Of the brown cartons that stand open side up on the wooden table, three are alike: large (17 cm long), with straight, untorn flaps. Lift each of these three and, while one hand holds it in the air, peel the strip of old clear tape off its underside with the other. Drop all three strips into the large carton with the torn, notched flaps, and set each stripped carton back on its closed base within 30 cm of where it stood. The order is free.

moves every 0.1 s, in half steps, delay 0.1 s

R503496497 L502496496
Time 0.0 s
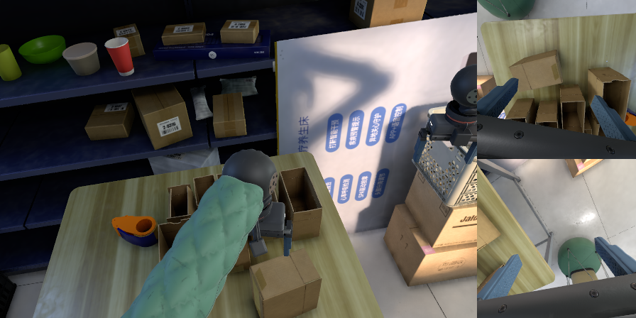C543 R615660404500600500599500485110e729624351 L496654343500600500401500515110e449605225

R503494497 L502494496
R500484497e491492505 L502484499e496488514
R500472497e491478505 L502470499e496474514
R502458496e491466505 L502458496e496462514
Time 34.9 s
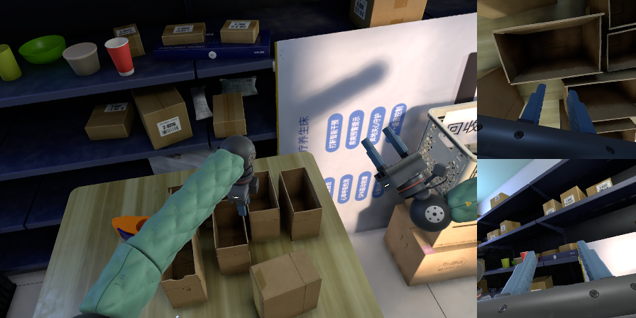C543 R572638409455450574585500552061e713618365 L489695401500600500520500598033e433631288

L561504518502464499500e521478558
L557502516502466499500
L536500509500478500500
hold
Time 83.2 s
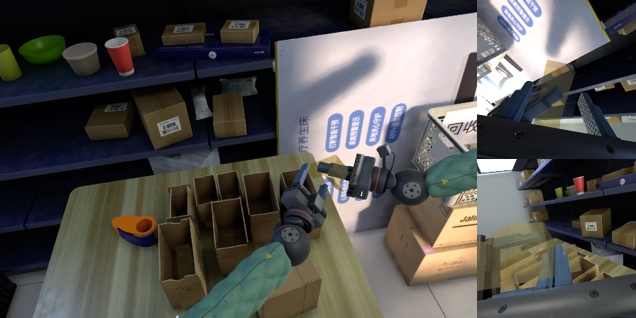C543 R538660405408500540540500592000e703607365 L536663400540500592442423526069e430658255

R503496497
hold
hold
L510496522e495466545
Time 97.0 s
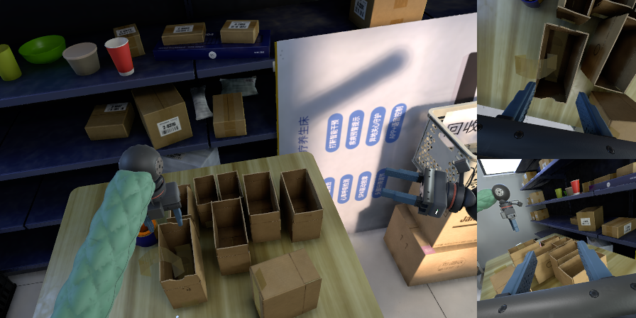C543 R575660389408500540540500592061e739605354 L438675375500600500598500519062e428637250

L500502497500484500511
L499508496500468500500
L497510497501462502500
L497510497501460502500
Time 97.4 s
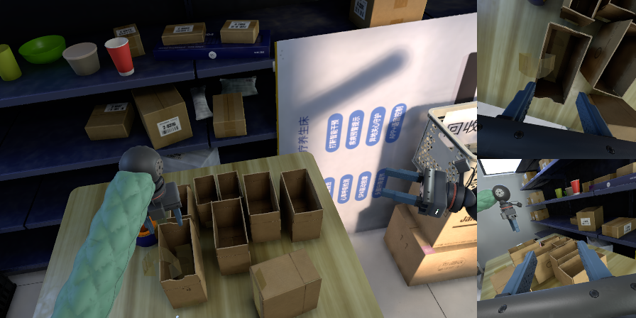C543 R575660389408500540540500592061e739605354 L438677375500600500596500530066e428637250

L497510497500460500500
L497510497500460500500
L497508497500462500500e500504510
L499508496500462500500
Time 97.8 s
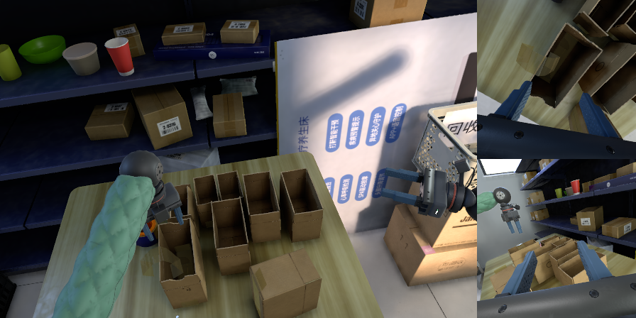C543 R575660389408500540540500592061e739605354 L437679375500600500583500556073e428636249

L498510494500462500500
L496510495500462500500
L497510497500460500500
L497510497500460500500
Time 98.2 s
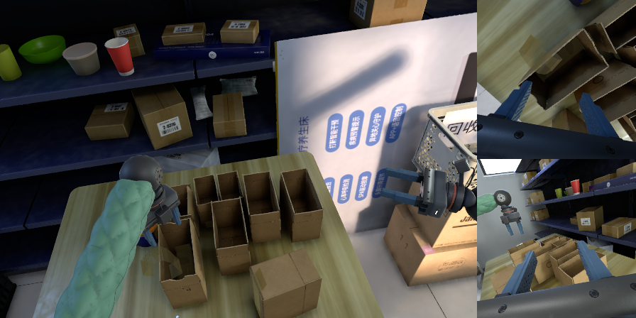C543 R575660389408500540540500592061e739605354 L436683375500600500561500579073e428637248

L497510497501462502500
L497510497501462502500e500504510
L499508496500462500500
L499508496500462500500
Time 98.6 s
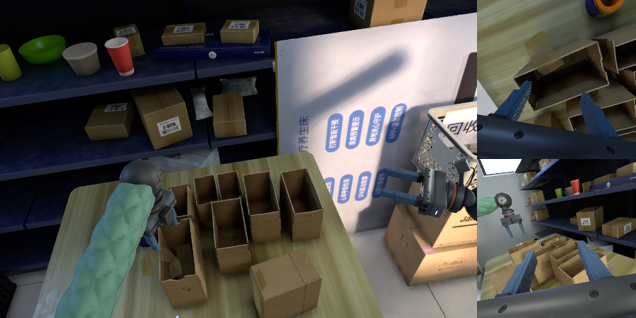C543 R575660389408500540540500592061e739605354 L435686375500600500537500593073e428637248

L497510497500462500500
L497510497500462500500
L497510497500460500500
L499510496500460500500
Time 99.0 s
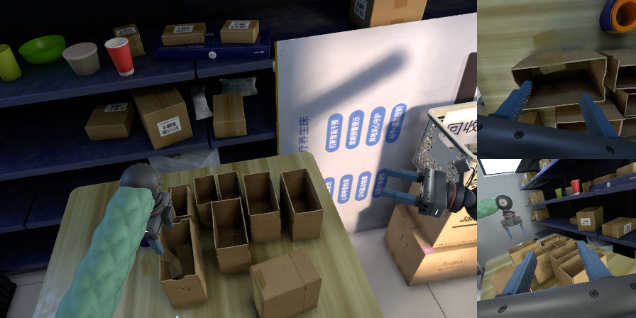C543 R575660389408500540540500592061e739605354 L435688374500600500509500600073e428637247

L499510496500462500500e500502513
L497510497500462500500e500508513
L497508497500462500500e500506513
L499508496500464500500e499498508
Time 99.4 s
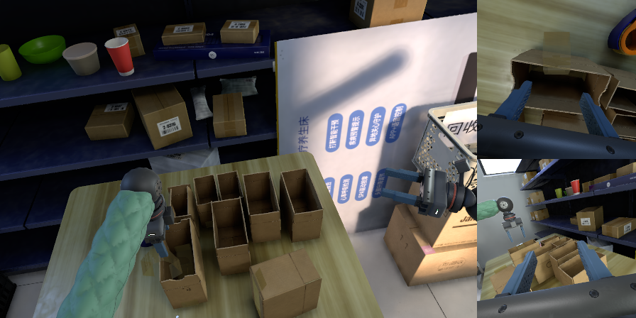C543 R575660389408500540540500592061e739605354 L434691374500600500481500598073e428638247

L500504497501478502500
hold
hold
L502496499500500500500
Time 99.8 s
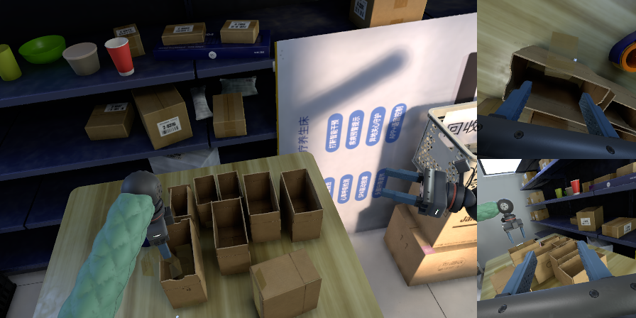C543 R575660389408500540540500592061e739605354 L433693374500600500468500595073e428637247

L502500499500500500496
L503522497
L504546499
L504556499
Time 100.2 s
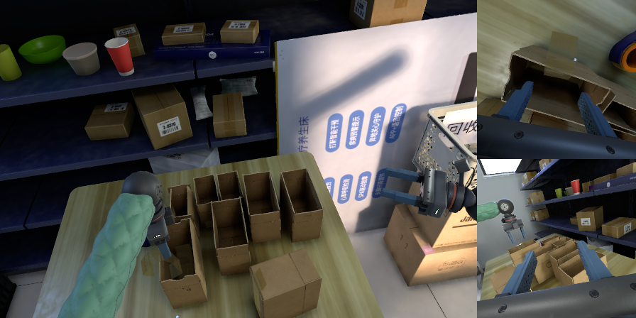C543 R575660389408500540540500592061e739605354 L434696374500600500468500595069e428637247

L503554497
L502552496
L502550496
L502534499e501506520
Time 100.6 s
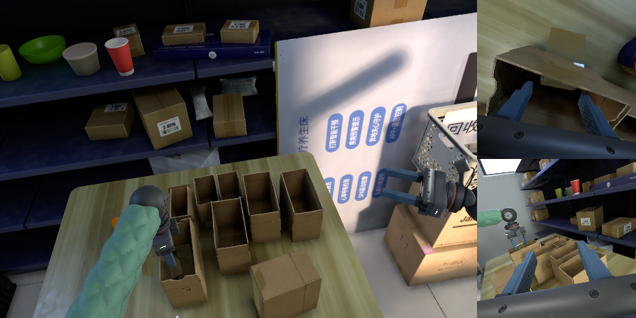C543 R575660389408500540540500592061e739605354 L434709374500600500468500595069e428636248

L502514499
hold
hold
L500494497502500499460
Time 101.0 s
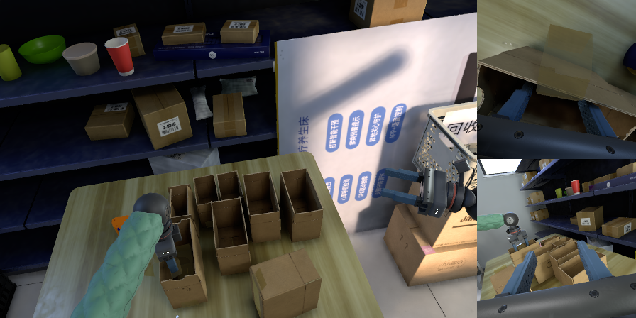C543 R575660389408500540540500592061e739605354 L434713374500600500468500595069e428637249

L502496499500500500460
L502496499500500500460
L502496499500500500460
L500496497500500500460
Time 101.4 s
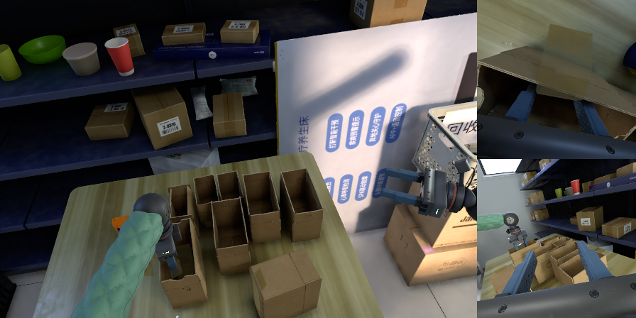C543 R575660389408500540540500592061e739605354 L434713374500600500468500595048e428637249

L502496496500500500490
L503492497500500500490
L503476497500500500490
L503458497
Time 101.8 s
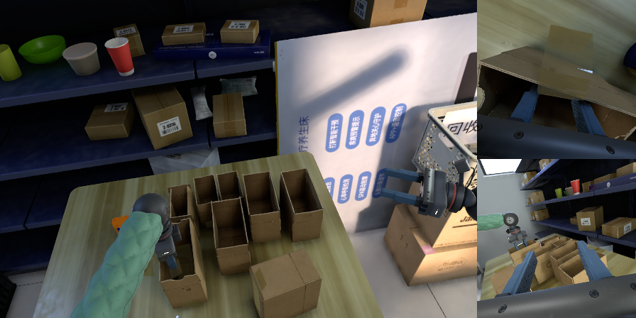C543 R575660389408500540540500592061e739605354 L434712374500600500468500595048e428637249

L506440498
L510430500
L513422500
L514420501e500504516
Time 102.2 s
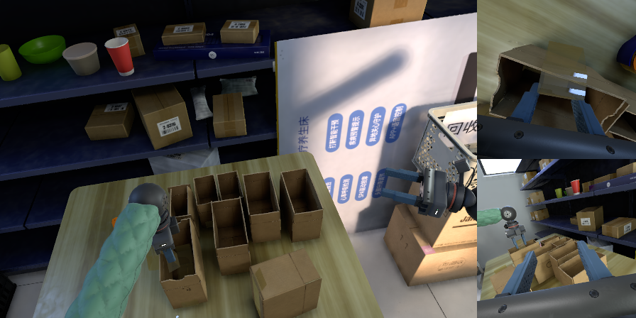C543 R575660389408500540540500592061e739605354 L435700374500600500468500595048e428637247

L514420501
L513424500
L509452498
L506478498
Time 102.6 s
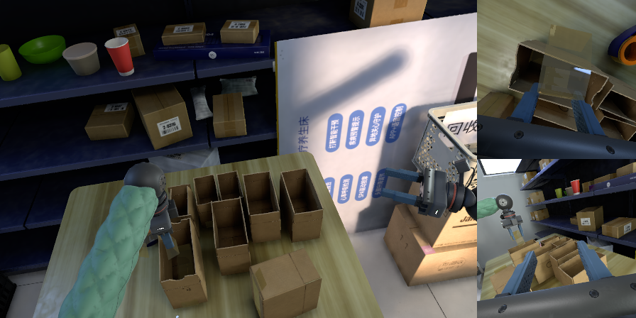C543 R575660389408500540540500592061e739605354 L437686375500600500468500595048e428637248

hold
hold
L501498502500484500500
L501498504500470500500
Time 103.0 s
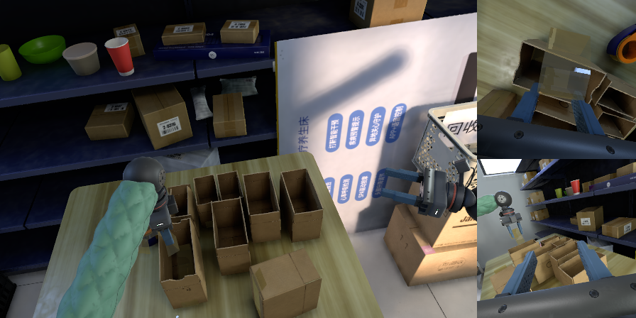C543 R575660389408500540540500592061e739605354 L438684375500600500467500594048e428637249

L501498507501464502500
L501498507501462502500
L502496509500464500500
L502496509502464499500e501504520
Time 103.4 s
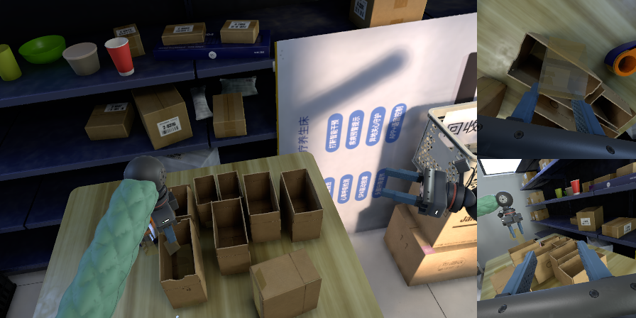C543 R575660389408500540540500592061e739605354 L438684376499600500446500584048e428636250

L501498507500464500500
L502498506500464500500
L503498507500464500500
L503496507500464500500
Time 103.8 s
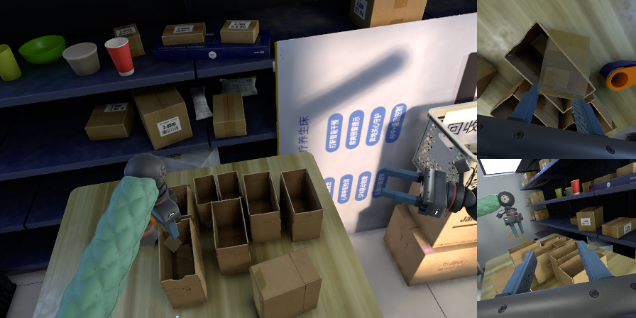C543 R575660389408500540540500592061e739605354 L437684379500600500426500567048e428637252

L502496506500464500500
L501498507501464502500
L501498507501464502500
L501498507500464500500
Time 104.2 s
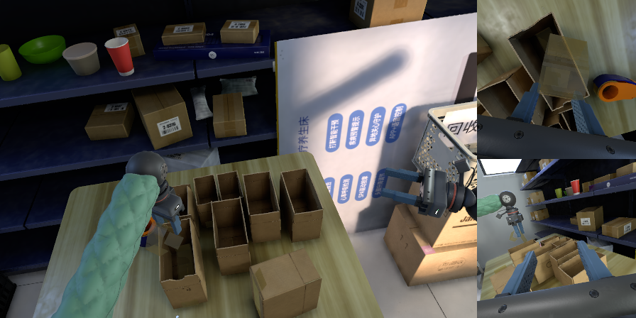C543 R575660389408500540540500592061e739605354 L438685381500600500411500545048e428636254

L502496506500464500500
L503496507500464500500
L503496507500462500500e503504526
L502498509500464500500
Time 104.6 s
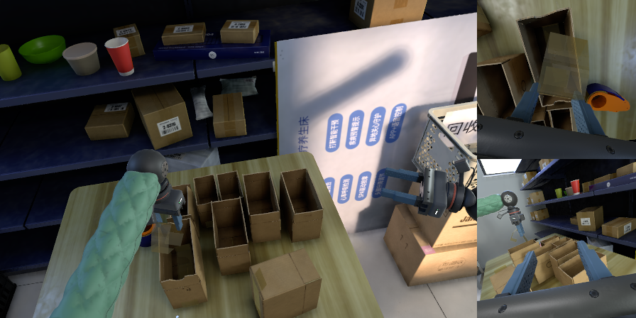C543 R575660389408500540540500592061e739605354 L438685383500600500402500520048e428635256

L501500507502466499500
L501506504500468500500
L501514504501472502500
L503522503501478502500
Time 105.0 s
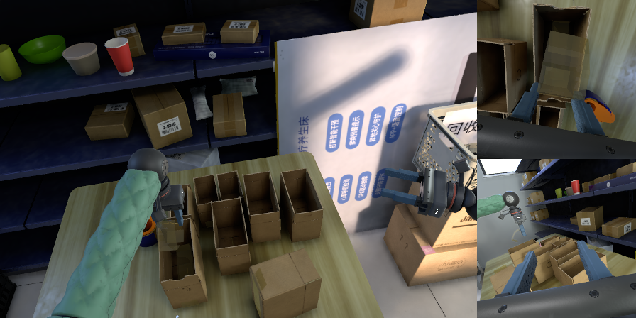C543 R575660389408500540540500592061e739605354 L438686385500600499400500494048e428636258

L501534502500484500500
L503542500500490500500
L502552499500494500500
L502558499
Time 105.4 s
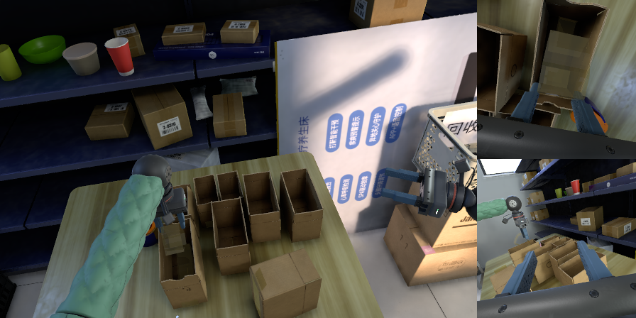C543 R575660389408500540540500592061e739605354 L438695386500600500402500481048e428635259

L502562499
L503558497
L503538497
L502518496500500500518
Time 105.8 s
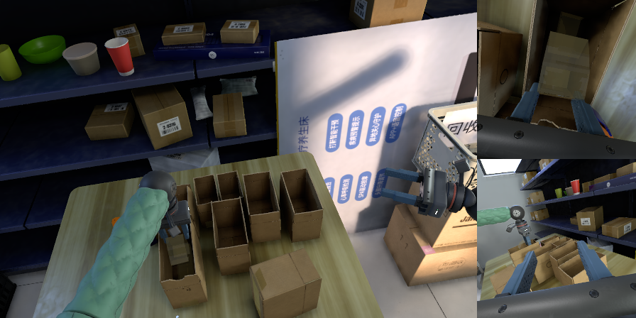C543 R575660389408500540540500592061e739605354 L438708386500600499402500481048e428635260

hold
hold
hold
hold
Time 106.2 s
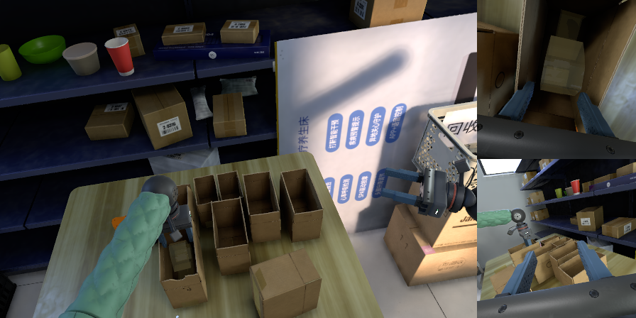C543 R575660389408500540540500592061e739605354 L438710385500600499402500481066e428635260

L502496499
hold
hold
hold
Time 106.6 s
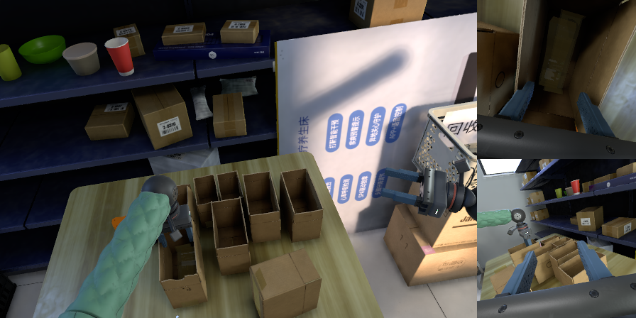C543 R575660389408500540540500592061e739605354 L438710386500600499402500481066e428635260

hold
hold
hold
hold
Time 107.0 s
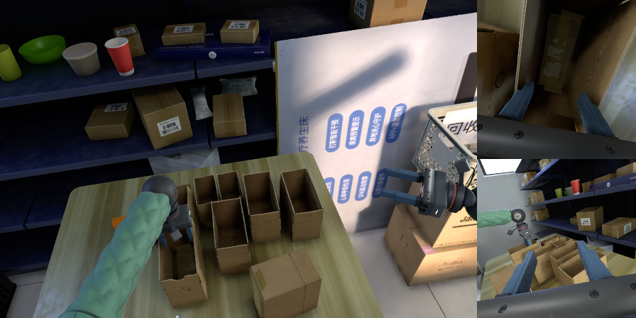C543 R575660389408500540540500592061e739605354 L438710386500600499402500481066e428635260

hold
hold
L502460496e502506506
L503426495e501510504
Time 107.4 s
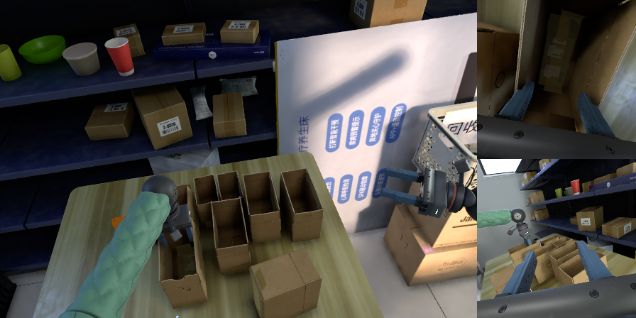C543 R575660389408500540540500592061e739605354 L438710386500600499402500481066e428635260

L504408489e499504496
L506412479
L506416469500500500500
L508418465
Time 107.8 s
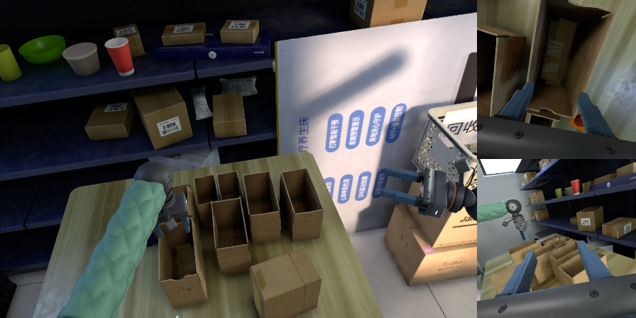C543 R575660389408500540540500592061e739605354 L438694384500600500402500481066e428636257

L507418464
L508422465
L507450477e501508502
Le500506513
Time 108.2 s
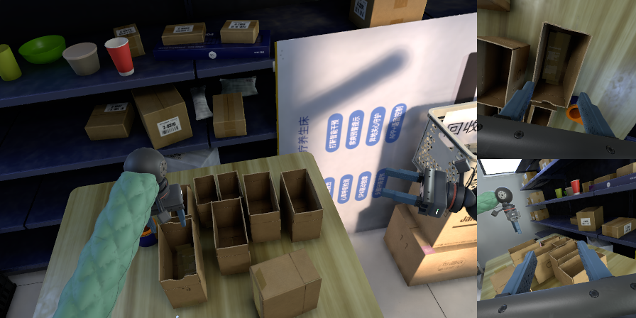C543 R575660389408500540540500592061e739605354 L439678377500600500402500481066e428636251

L502496499
hold
hold
hold
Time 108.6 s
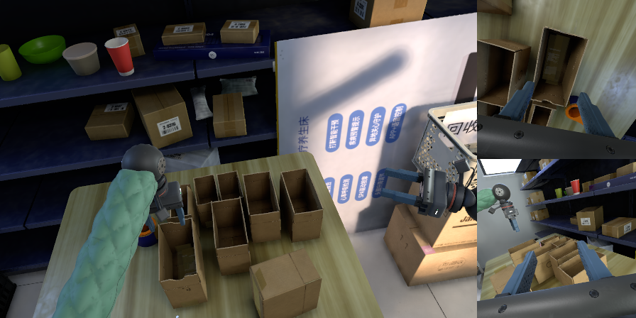C543 R575660389408500540540500592061e739605354 L439675376500600500402500481066e428637251

hold
hold
hold
hold
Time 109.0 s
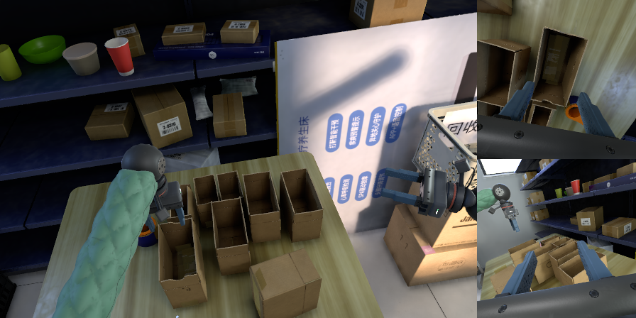C543 R575660389408500540540500592061e739605354 L439675376500600500402500481066e428637251

hold
hold
hold
hold
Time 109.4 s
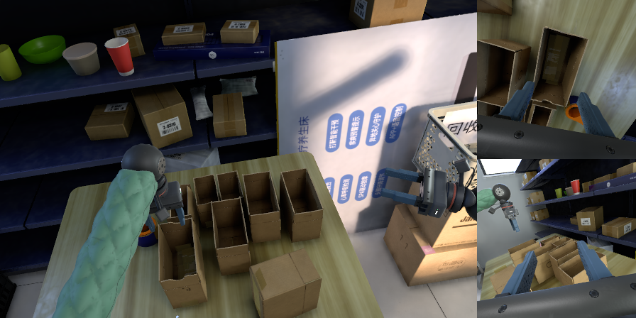C543 R575660389408500540540500592061e739605354 L439675376500600500402500481066e428637251

done
